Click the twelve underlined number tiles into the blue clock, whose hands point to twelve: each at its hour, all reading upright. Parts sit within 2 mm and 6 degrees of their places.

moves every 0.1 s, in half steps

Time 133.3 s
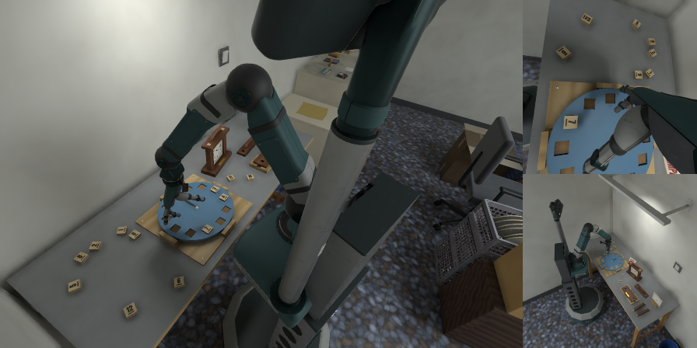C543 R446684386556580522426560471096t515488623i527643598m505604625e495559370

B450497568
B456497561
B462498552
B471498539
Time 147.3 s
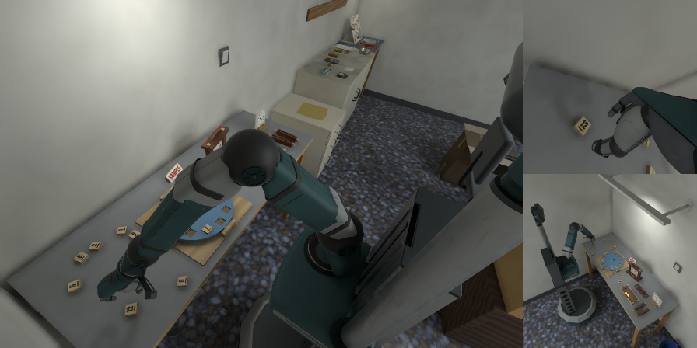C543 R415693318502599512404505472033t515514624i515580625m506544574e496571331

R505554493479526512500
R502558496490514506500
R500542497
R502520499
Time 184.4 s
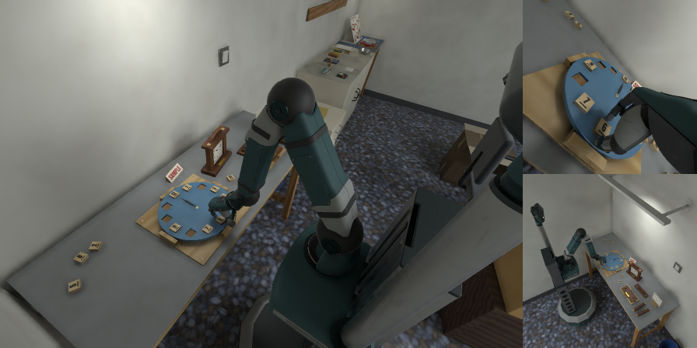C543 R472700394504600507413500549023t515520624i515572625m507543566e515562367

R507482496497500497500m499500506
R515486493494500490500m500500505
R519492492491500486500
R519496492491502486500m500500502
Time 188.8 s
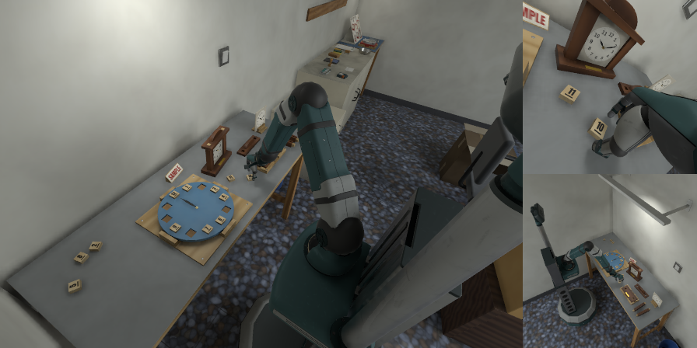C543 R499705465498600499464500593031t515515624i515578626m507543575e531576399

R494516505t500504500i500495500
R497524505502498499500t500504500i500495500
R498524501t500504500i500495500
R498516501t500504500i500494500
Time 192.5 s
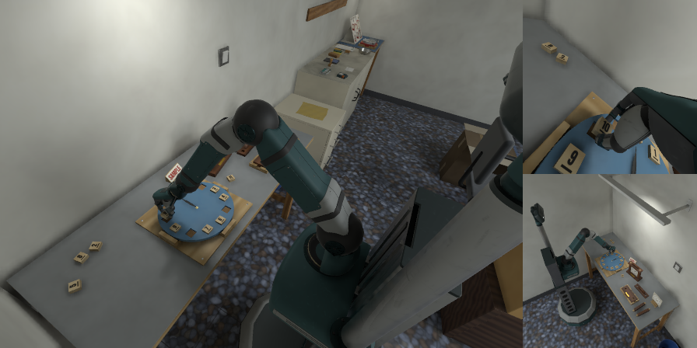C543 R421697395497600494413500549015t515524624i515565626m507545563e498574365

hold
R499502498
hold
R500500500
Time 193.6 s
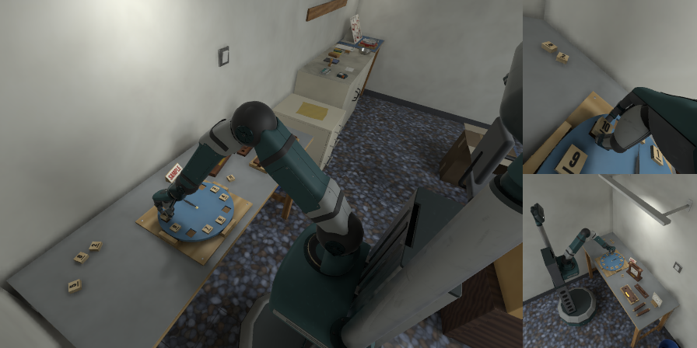C543 R420699395497600494413500549015t515524624i515565626m507545563e497576365

R500514500
R500510500
hold
R501502502
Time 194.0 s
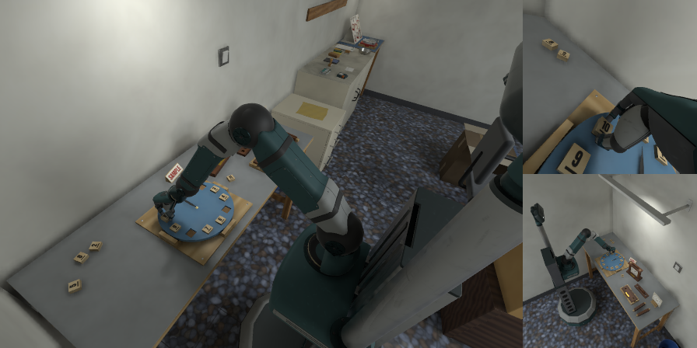C543 R420701394497600494413500549016t515524624i515565626m507545563e496577366

hold
hold
hold
R500500500
hold
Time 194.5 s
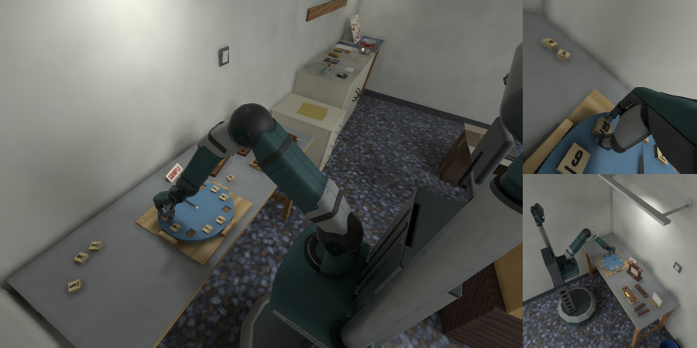C543 R420701395497600494413500549016t515524624i515565626m507545563e495577366

hold
Rt500505499i500495499
R500498500t501500500i500499500
Rt500498500i500502500
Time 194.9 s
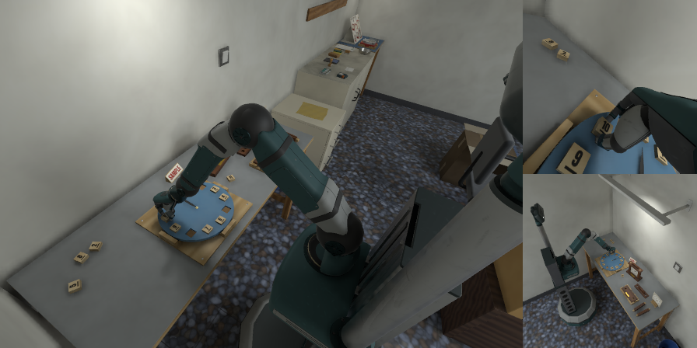C543 R420701395497600494413500549016t515524625i515565626m507545563e495577366

R500498500t500496500i500504500
R500494500t500494500i501509500m500500502
R500490500t500496500i500507500m500499506
R504486499499500498500t500499500
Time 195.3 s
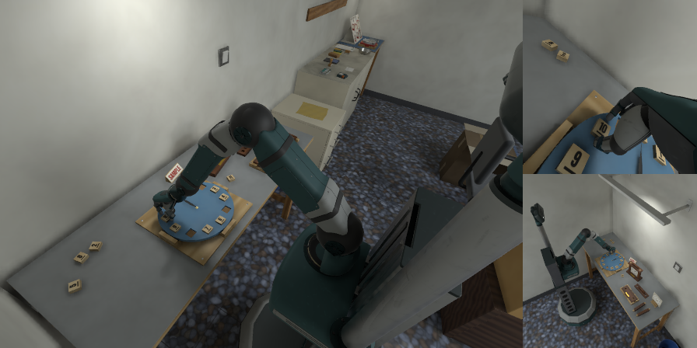C543 R420700395497600494413500549025t515519625i515573626m507545565e496576366

R507482496497500497500t500502500m499500506
R514484491495500491500m499500505
R521492488493500485500i500499500m500499505
R521496488493500485500
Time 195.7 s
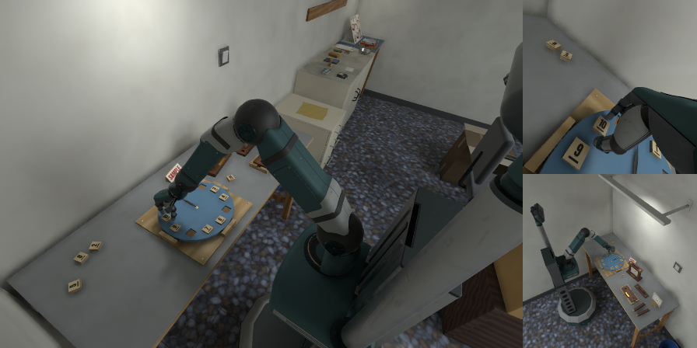C543 R423697393503600491413507549024t516520625i515574626m506544572e498573364

R518500490495498488500m500500502
R510506494496498493500
R503512497
R500518500
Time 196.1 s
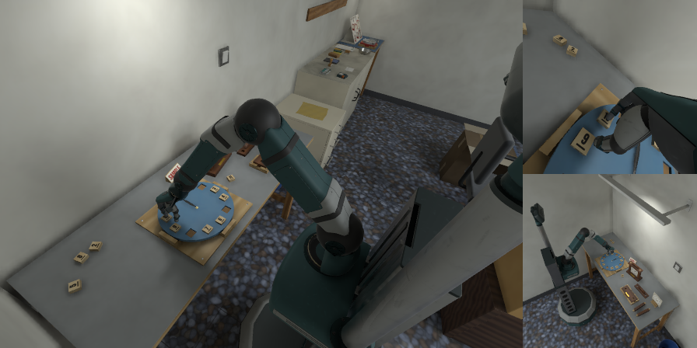C543 R426698391509599489413514548023t516520625i515573626m506544574e498573364

R500518500500500500500
R502520499i500502500
R504520499
hold
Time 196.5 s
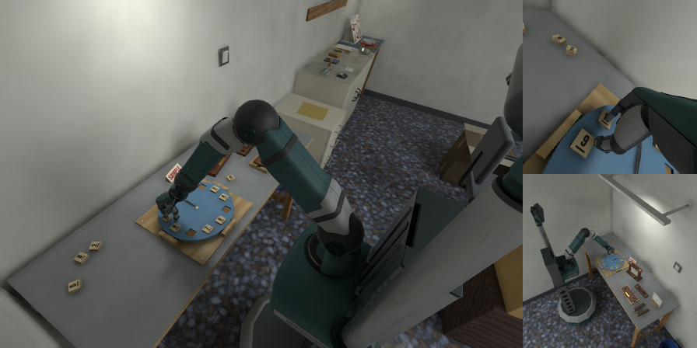C543 R425699392508599489413512548022t516520625i515570625m506544574e498574365

R505518496i500505501
Ri499505501
hold
R505516496t499494500i499512501
R504510499t500493500i500516501
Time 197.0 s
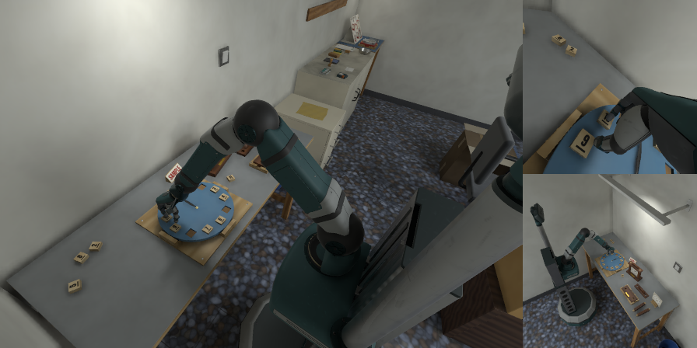C543 R426699391507599489413512548023t515519625i515571624m506544574e498574365

R503502497i500517501
R497492497t500497500i500517501
R489486496500498497500i500514500
R468488487503490500500i500502500
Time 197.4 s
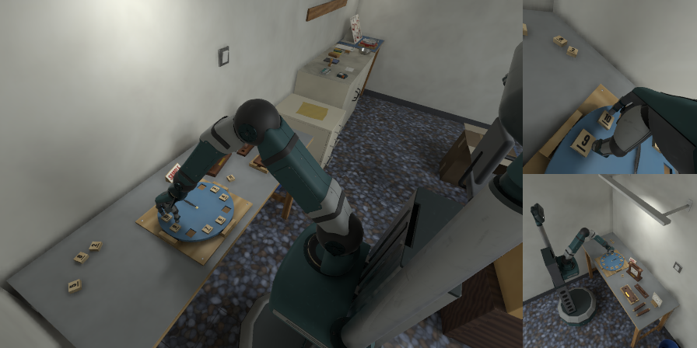C543 R425697391509599489413513547038t515514625i515589626m506544574e498573364

R444494474506482501500i500493500
R417500460508476504500i500492500
R399500451509470505500i500494500
R391500448512470505500
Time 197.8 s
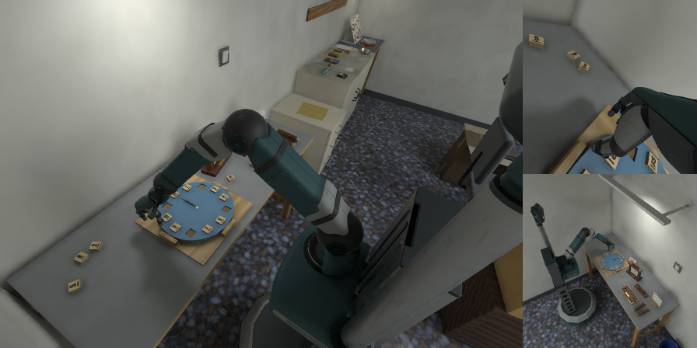C543 R408697383509600496406509532035t515513625i515582625m506544574e491579360

R390500446512470505500
R389500445511470507500
R388500445512472508500
R394502448512474508500
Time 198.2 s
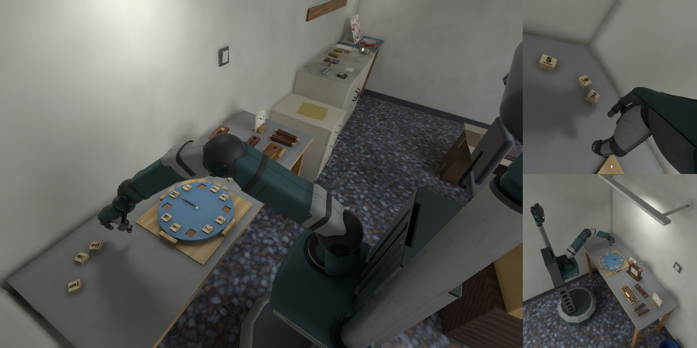C543 R384697373505600507401504511034t515513625i515581626m506544574e481592355

R402506452511476507500
R427522462508482506500
R454536476505490506500
R477532488
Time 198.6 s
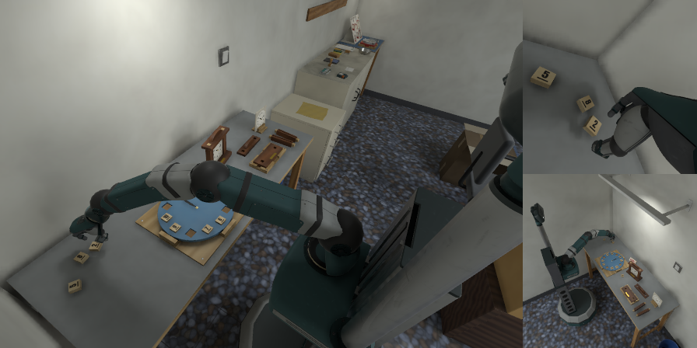C543 R367701365501599513400501497034t515513625i515581626m506544574e474609351

R492522496
R499510498
hold
R500500500
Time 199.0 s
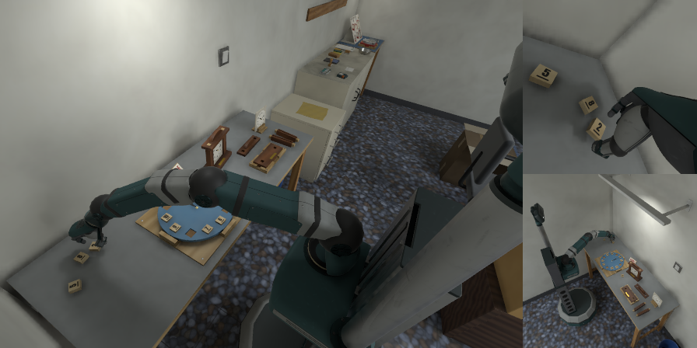C543 R366704365499599513400500497034t515513625i515581626m506544574e473612351

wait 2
R500502500t500503500i500495500
R497506500
R497516500t500504500i500495500
R497526500t500504500i500495500
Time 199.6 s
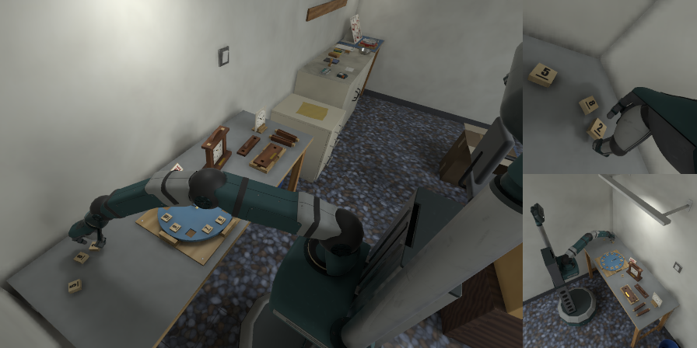C543 R366706365499599513400500497029t515516625i515576626m506544574e473613351

R497524500t501504500i500495500
R500516500t500504500i500494500
Rt500505500i500494500
Rt500505500i500494500
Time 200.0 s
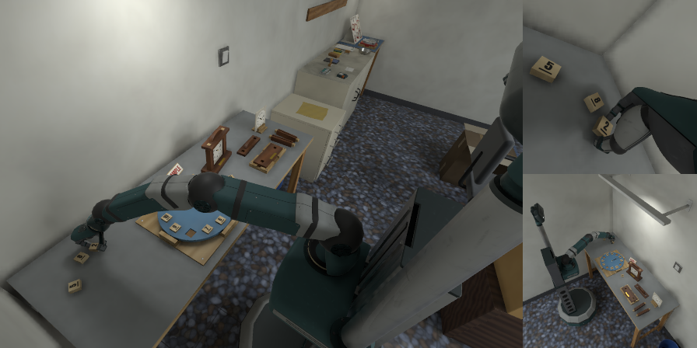C543 R366710365499599513400500497021t515521625i516569626m506544574e472616351

Rt500505500i500494500
Rt500505500i500494500
R500500500t500502499i500497499
Rt500506498i500494498m500500499
Rt501510498i501491497m500500497
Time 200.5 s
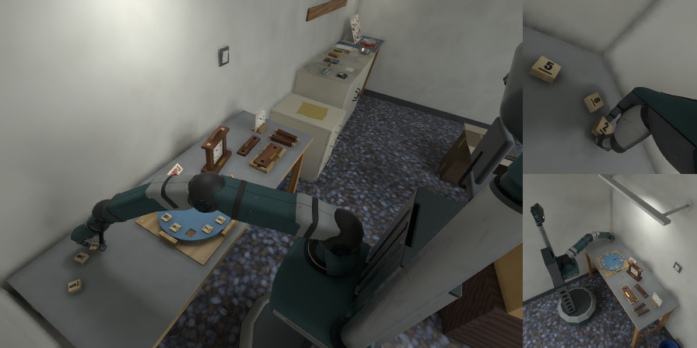C543 R366710365499599513400500497016t515524624i515565626m506544574e472616351

Rt501510498
R500498500t501510498i502491498m500500497
R500486500i501491498m500500497
R500468500m500500497
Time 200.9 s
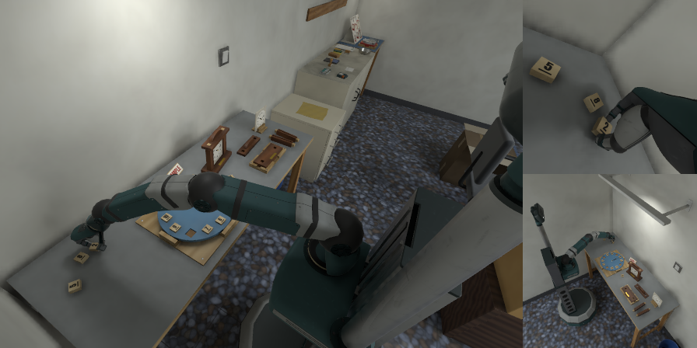C543 R365708365499599513400500497015t515525624i516565626m506544570e472615351

R501444502
R506428508m500500497
R526446525502502499500
R547474544502506499500
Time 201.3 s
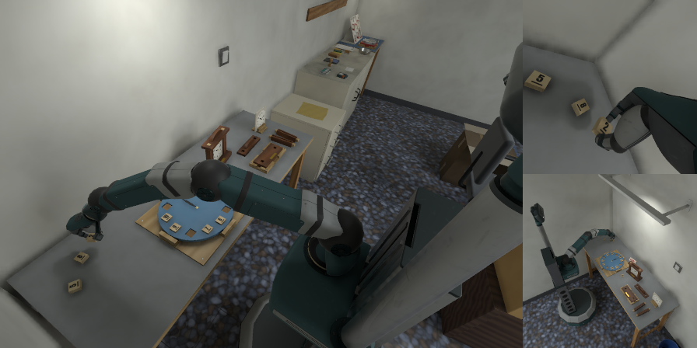C543 R368696367499599514400500498015t515525624i515565626m506544567e475605352

R570492564500512500500t500509498m500500497
R585496583500514500500
R593498589502516499500
R594500591502516499500m500501498
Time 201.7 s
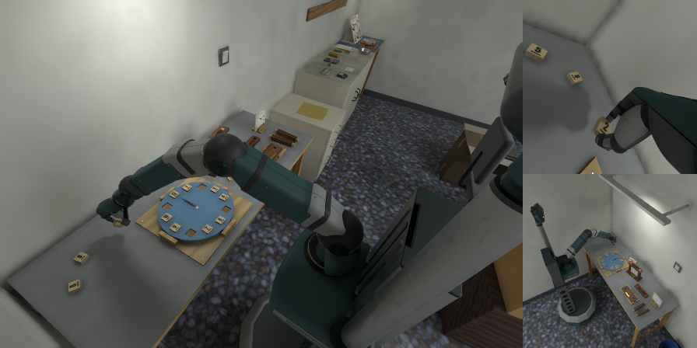C543 R386695383500599514400499508015t515525624i515565626m506544564e483590359

R595500592502516499500
R597500594500518497500
R595500595500518497500
R595500595502518499500
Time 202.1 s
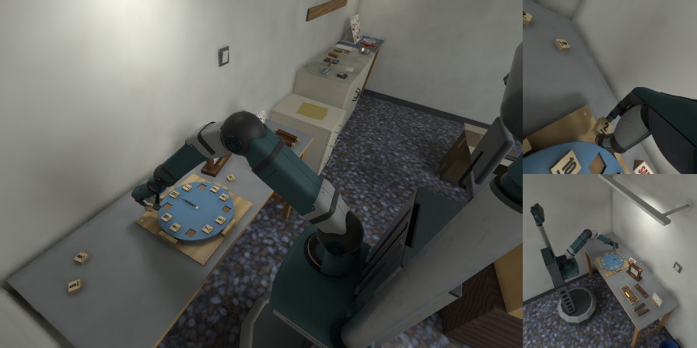C543 R407695402503599515402499521015t515525624i515565626m506545563e492581367

R595500595502520499500
R595500595502520499500
R595500595502520499500
R595500592502522499500
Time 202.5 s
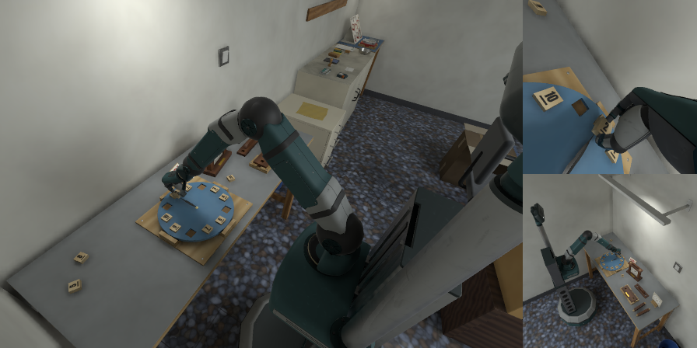C543 R427695422505599516407499536015t515525624i515565626m506545563e501576375

R590500589502520499500
R578502578500518497500
R553506554500512497500
R531510531502506499500
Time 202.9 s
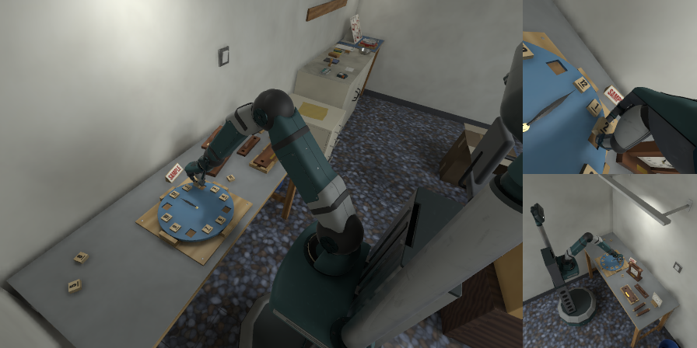C543 R443695437508598515412500548015t515525624i515565626m506545563e508575381

R514510514
R505508506
R503504503
R501502502
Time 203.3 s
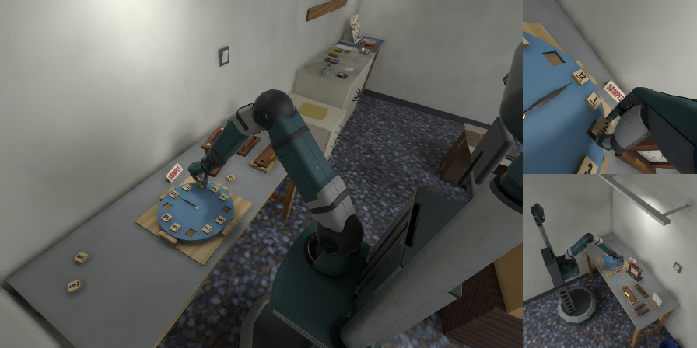C543 R445697439509598516413500549015t515525624i515565626m506545563e508576383

hold
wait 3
R500502500
R500508500
R499514498
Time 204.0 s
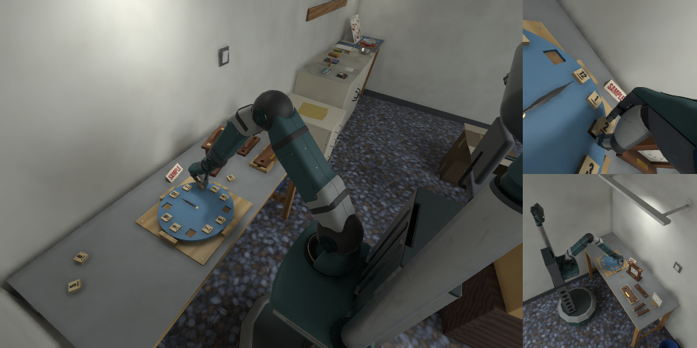C543 R445699439509598516413500549015t515525624i515565626m506545563e508576383

R499516498
R500514500
R500510500
R500506500
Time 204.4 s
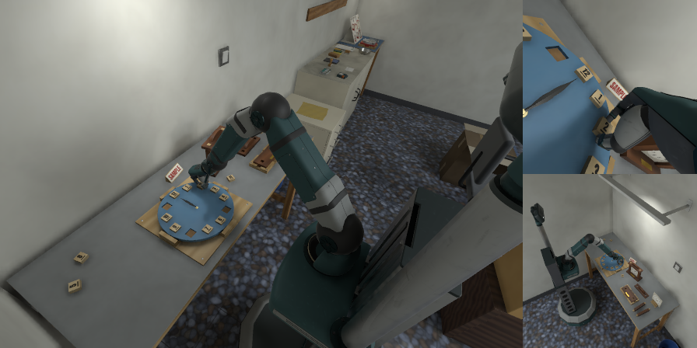C543 R445701439509598516413500549015t515525624i515565626m506545563e506578384

hold
hold
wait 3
R500498500t500505499i501495499
Rt501500500i500499500
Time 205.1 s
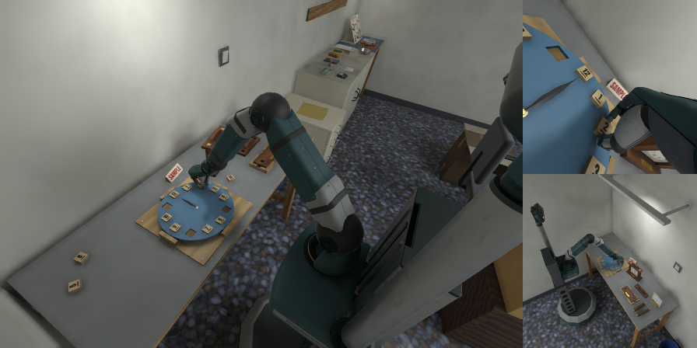C543 R445701439509598516413500549016t515524624i515565626m506545563e506578384

R500498500t500498500i500502500
R500498500t500496500i500504500
R500494500t500494500i500508500m500500502
R502490499t500496500m500499506
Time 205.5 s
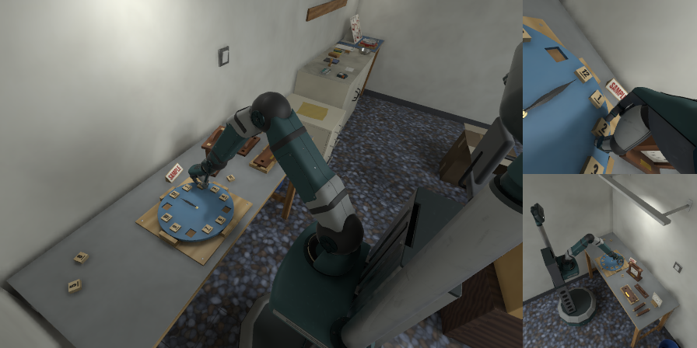C543 R445700439509598516413500549024t515520624i515572626m506545564e507578384

R504484499499500498500t500499500i500504500
R507482496496500495500t500501500m500500506
R515486493494502492500m500500506
R521492490488502489500t500501500m500499505
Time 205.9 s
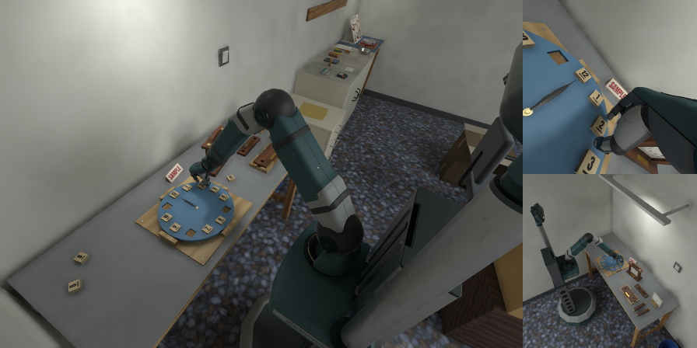C543 R448697437513598512413505549024t515520624i515574626m506544572e508575382

R522496489490502488500
R519500492491502489500
R512506495m500500501
R503512497497500497500
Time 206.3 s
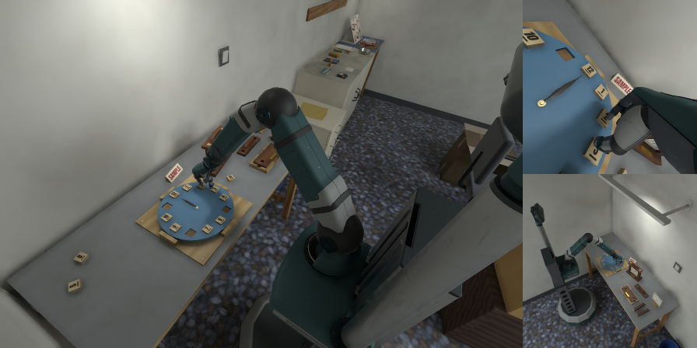C543 R451698436519598506414513549023t515520624i515574626m507543574e509574382

R500518500
R500520500
R502522499i500501500
R504522499
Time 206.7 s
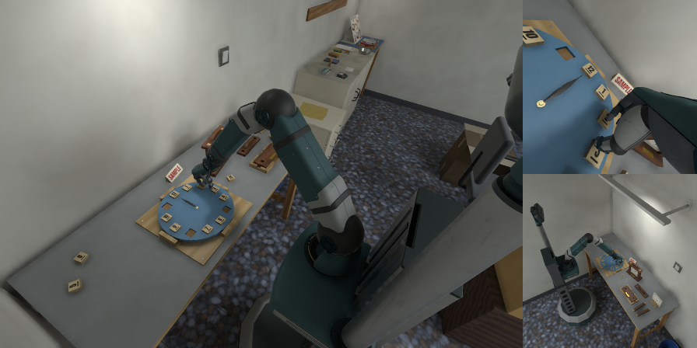C543 R450699436518598507414512549022t515520624i515571625m507543574e508575383

Ri501503501
Ri501504501
Ri501504501
Ri501505501
Rt500494500i501512501
R506512498t500493500i501515501
